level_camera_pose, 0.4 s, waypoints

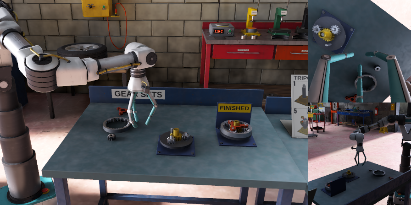R -63 554 1101, 1 100 -1, -100 1 7, 45, tips 0 -29 199, 25 14 199, -25 15 199. Base. Camera 660, 0 39 92, 100 1 0
R484638525501600499400501507045t500500500i500500500m500500500 B500500500

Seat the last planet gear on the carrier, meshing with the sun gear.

R452652537500600500400500507045t500501500
